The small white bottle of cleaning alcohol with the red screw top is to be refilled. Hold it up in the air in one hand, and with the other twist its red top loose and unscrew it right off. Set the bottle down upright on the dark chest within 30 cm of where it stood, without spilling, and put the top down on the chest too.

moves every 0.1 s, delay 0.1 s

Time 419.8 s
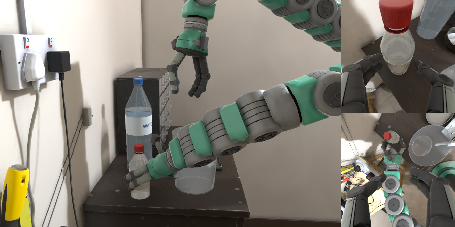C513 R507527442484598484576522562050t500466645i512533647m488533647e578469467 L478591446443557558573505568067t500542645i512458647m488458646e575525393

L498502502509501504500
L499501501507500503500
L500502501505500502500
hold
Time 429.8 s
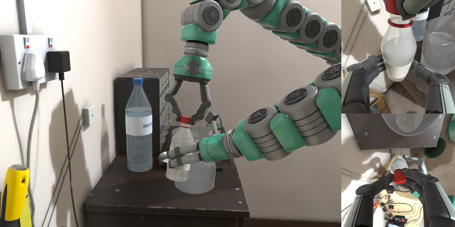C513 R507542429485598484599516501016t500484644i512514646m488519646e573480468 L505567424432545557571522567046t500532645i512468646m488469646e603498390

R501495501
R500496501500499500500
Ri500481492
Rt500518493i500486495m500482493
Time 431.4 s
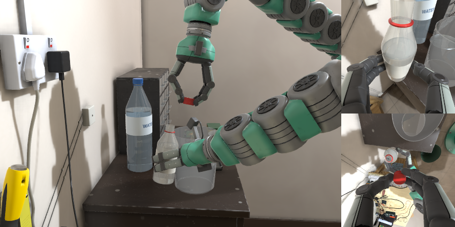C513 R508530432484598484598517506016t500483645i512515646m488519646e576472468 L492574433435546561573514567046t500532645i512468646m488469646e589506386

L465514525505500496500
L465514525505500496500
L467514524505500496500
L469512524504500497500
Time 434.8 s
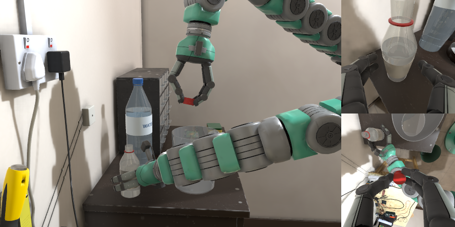C513 R508531432485598484598516506016t500483645i512515646m488519646e575473468 L470592450440545566574500568087t500553646i512448647m488449647e571539396

R506512498501505499500 L501500499
R511524497502508498500e511492496 L504497497
R517536496502511497500t500520491i500486494m500480491e513496492 L507492493
R520542497503513496500t500521491i500484494m500479491 L513486485
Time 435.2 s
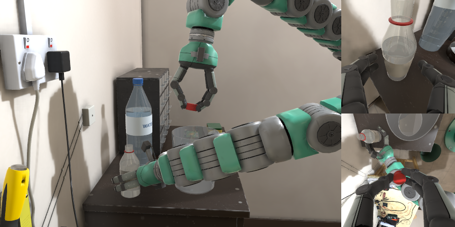C513 R512539431486598487599514498016t500483645i512515646m488519646e579471466 L471591449439545566573500568087t500553646i512448647m488449647e572535394

R522543498503513496500t500524489i500482493m500477489 L519482475499500499500
R523545501503512496500t500525488m500476489 L523479467498501498500
R523544503503511496500 L524480464497501497500
R523542505503509496500m500477489 L524483463497501496500
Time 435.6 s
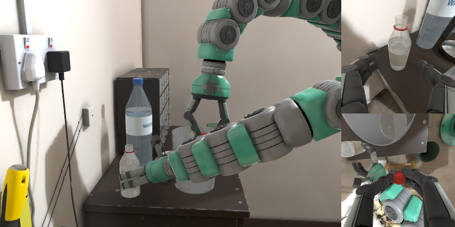C513 R521557431490599494598508480016t500483645i512514646m488518646e584472461 L479583437440547565573500568087t500553646i512448647m488449647e577518384

R524542507502508496500 L524482464496501496500
R523542509502506496500 L523482466497501496500
R523541511502505496500 L522479469497501497500
R520543510502505496500 L519480474498501498500
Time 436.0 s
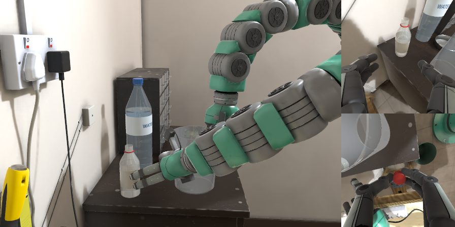C513 R532576434496600498595503469016t500483645i512514646m488518645e586477458 L489576422443552563574500568087t500553646i512448647m488449647e583502377

R518543508502504497500 L516481479
R511539505501502498500 L511487486
R506533503 L506491492499501499500
R503525502 L503496497
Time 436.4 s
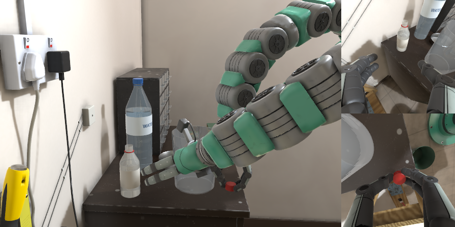C513 R538593437500600500594500465016t500483645i512514646m488518645e584486457 L495569414443554562574500567087t500553646i512448647m488449647e587495373

R501516500
R501509500
R501505500500501500500
hold
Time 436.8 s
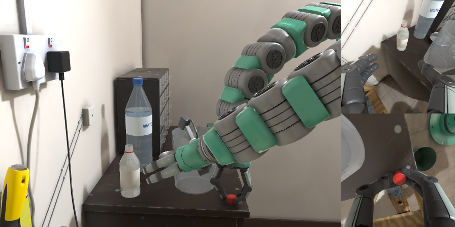C513 R539600438500600500594500465016t500483645i512514646m488518645e583489456 L496569414444555562574500567087t500553646i512448647m488449647e587494373

L500499500
hold
hold
Rt500522490i500485494m500480491
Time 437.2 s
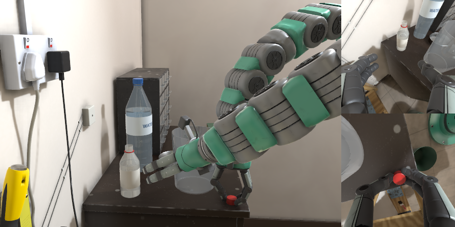C513 R539600438500600500593500464016t500483645i512514646m488518645e583489456 L496568414444555562574500567087t500553646i512448647m488449647e587494373

Rt500509497i500494498m500491497
Rt500499500i500501500m500501500
Rt500499500i500501500
Rt500499500i500502500m500502500
Rt500499500i500502500m500502500
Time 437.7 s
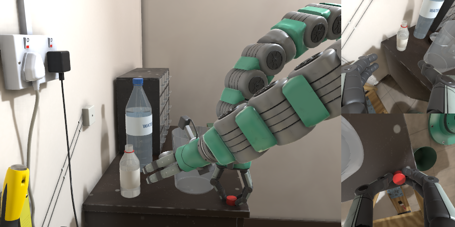C513 R539600438500600500593500464020t500481645i512516647m488521646e583489456 L496568414444555562574500567087t500553646i512448647m488449647e587494373

Rt500496500i500505500m500504500
Rt500488499i500514499m500511500
Rt500490500i500513500
Ri500509500m500506501
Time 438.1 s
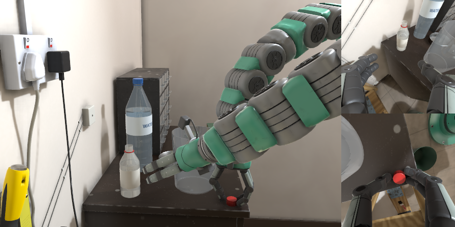C513 R539600438500600500593500464038t500472645i512526646m488529646e583489456 L496568414444555562574500567087t500553646i512448647m488449647e587494373

Ri500503500m500500501
R500495500
R500487500m500498500
R502475501500500501500
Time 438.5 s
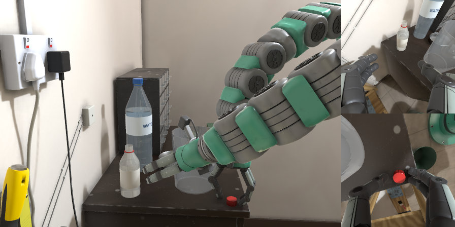C513 R539598438500600500593500464042t500470645i512529646m488529647e584488456 L496568414444555562574500567087t500553646i512448647m488449647e587494373

R504464502499500503500
R508458504498500506500
R512459505496500508500
R517463507495500511500 L500500500
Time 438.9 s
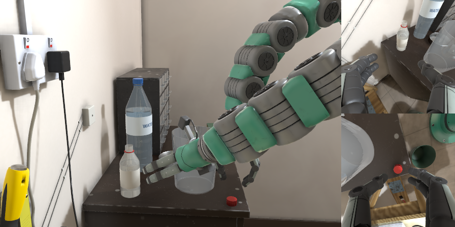C513 R542581439491600496593507464042t500470645i512529646m488529647e594472457 L496568414444555562574500567087t500553646i512448647m488449647e587494373

R519468508495500513500
R520473509495500513500
R521476509495500513500
R518479508495500512500
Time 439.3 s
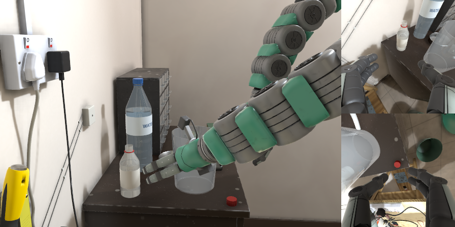C513 R550569443472595488590522463042t500470645i512529646m488529647e612456462 L496568414444555562574500567087t500553646i512448647m488449647e587494373

R515483506496500509500
R510489504498500506500
R507493503499500504500
R503496501
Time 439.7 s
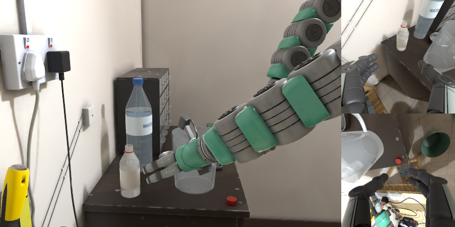C513 R555563445462591484587530462042t500470645i512529646m488529647e620451467 L496568414444555562574500567087t500553646i512448647m488449647e587494373

R500498500500500501500
hold
hold
hold
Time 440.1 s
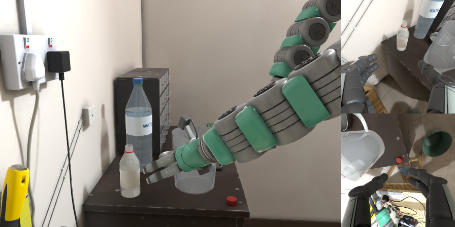C513 R555563445461591484587531462042t500470645i512529646m488529647e621451467 L496568414444555562574500567087t500553646i512448647m488449647e587494373

hold
hold
hold
hold
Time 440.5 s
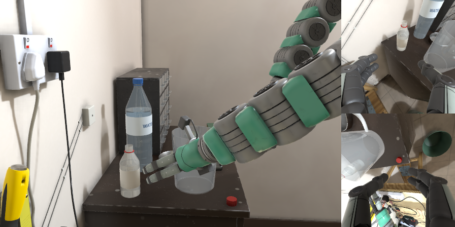C513 R555563445461591484587531462042t500470645i512529646m488529647e621451467 L496568414444555562574500567087t500553646i512448647m488449647e587494373

hold
hold
hold
hold
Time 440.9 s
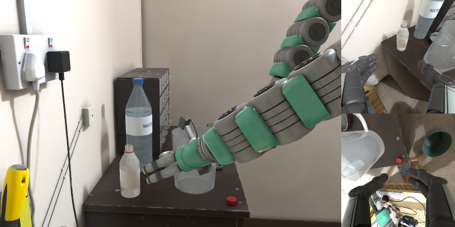C513 R555563445461591484587531462042t500470645i512529646m488529647e621451467 L496568414444555562574500567087t500553646i512448647m488449647e587494373

done
